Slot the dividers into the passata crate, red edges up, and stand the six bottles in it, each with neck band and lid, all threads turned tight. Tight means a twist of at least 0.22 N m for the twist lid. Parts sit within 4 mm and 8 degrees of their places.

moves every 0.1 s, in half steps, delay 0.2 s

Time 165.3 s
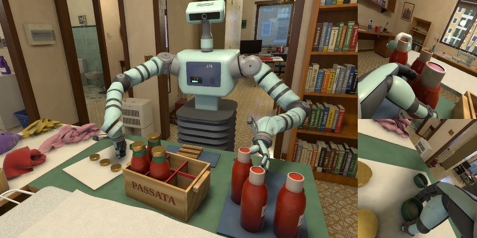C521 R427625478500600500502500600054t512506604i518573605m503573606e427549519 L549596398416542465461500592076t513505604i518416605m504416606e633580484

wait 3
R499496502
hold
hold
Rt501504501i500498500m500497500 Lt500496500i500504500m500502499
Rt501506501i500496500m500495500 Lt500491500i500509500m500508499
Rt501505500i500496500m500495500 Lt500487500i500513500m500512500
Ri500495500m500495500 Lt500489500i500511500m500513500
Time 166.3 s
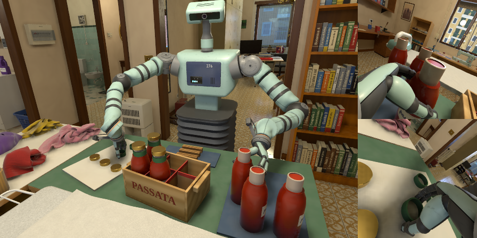C521 R427625478500600500502500600053t512506604i518572605m503573606e427549519 L549597398416542465461500592075t513504604i518417605m504416605e632581484

Rt500503500i500495500m500496500 Lt500490501i500505501m500501501
Rt500507499i500495499m500497499 Lt501473498i499515500m500505500
Rt501523496i500486498m500493498 Lt503457492i499525498m500511499
Rt503537488i499478494m500488496 Lt503457491i499527497m500513498
Rt503534489i499479495 Lt503457489i499529495m500516497
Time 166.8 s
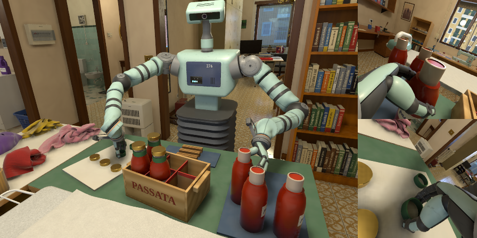C521 R427625478500600500502500600042t513511605i518567605m503566606e427549519 L549597398416542465461500592061t513497605i518425606m504423606e632581484

R500498503t503528491m501488497 L502494501
Rt502519496i500485498m501492499 L502482501e503486490
Rt501512498i500489499m501494500 L500470503
R500496503t500508499i500493500m500496500 L497466510
Rt500506499i500495499m500497499 L491470521498502499500
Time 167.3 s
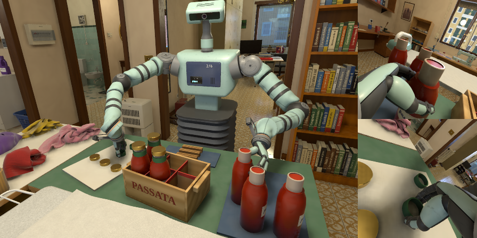C521 R427625478500600500502500600035t513517604i517565605m503564605e427549519 L549596398417543465461500592059t511496605i518426606m503423605e633580483

R501496506500498500500t500505499i500496499m500498499 L481474539
Rt500504499i500498499m500499499 L471480557500504500500t509458489
R499498504t500503500m500499500 L460486573e493522515
Rt500503500i500499500 L452490585500506500500e485532518
L449494593500508500500e478538523
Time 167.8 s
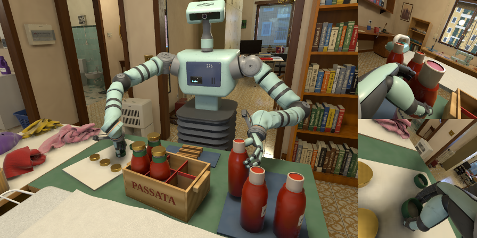C521 R427625478500600500502500600038t513514604i518565605m503564605e427548519 L545591405416543466462500593059t509495605i518426606m503423605e634580484

Rt500506500i500497500 L446494596499506502500t507460490i499527495m501515498e472540524
Rt500507499 L442494595499506502500t507461491i499526496m501514498e464542525
R500494503i500495500m500497500 L437494591500508500500t507462492i499525497e454542521
R500480503 L426494579e436542514
R503466503t500506499i500496499m500497499e492486504 L415494565500506500500t507463493i500524497m501513499e420542506
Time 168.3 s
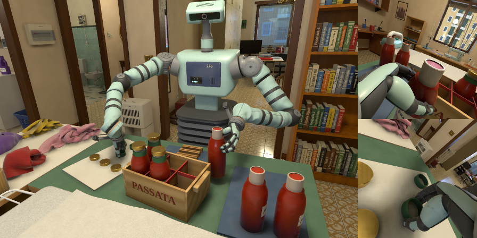C521 R427625478500600500502500600039t513513605i518566605m503565605e427549519 L531590430415543470467500594059t511496604i517426605m503423605e627591491

R511458499500494500500t500505499e494480501 L405492551e408536498
R524452494500484500500t500504500i500498500m500498500 L400494542500504500500e402528496
R543436483500472500500t500506500i500497500m500498500 L400494536500504500500e400518498
R560424477500462500500t500509499i500495500 L402496536502504501500t505462491i499526496e403510500
R571416474500454500500 L412496534502504501500e415504502
